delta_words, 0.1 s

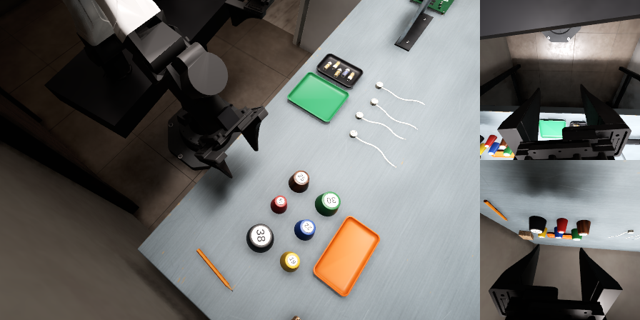R -12 500 220, 59 61 -52, 66 0 75, 75. L -8 504 644, 2 100 -3, 53 2 85, 75. Camera 611, -3 92 40, 100 3 0

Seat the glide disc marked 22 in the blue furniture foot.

done
